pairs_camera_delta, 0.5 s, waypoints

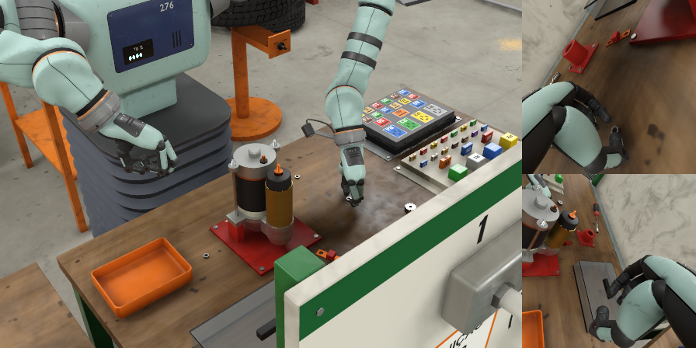R -167 4 911, 4 80 60, 98 9 -18, 8, tips 15 25 91, 15 54 92, 6 36 62. L 184 54 1240, 4 80 60, -23 -58 78, 8, tips 15 -24 91, 15 -54 92, 5 -37 57. Base. Camera 795, -3 -80 -60

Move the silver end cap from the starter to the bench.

R: position x=+0 y=+0 z=+0 grip=+1 thumb thumb_x=+0 thumb_y=+0 thumb_z=+0 index index_x=+0 index_y=+0 index_z=+0 middle middle_x=+0 middle_y=+0 middle_z=+0 | L: position x=-1 y=-13 z=-10 grip=-1 thumb thumb_x=+0 thumb_y=+0 thumb_z=+0 index index_x=+0 index_y=-1 index_z=+0 middle middle_x=+0 middle_y=+0 middle_z=+4 | base forward=+0 left=+0 turn_left=+0.0
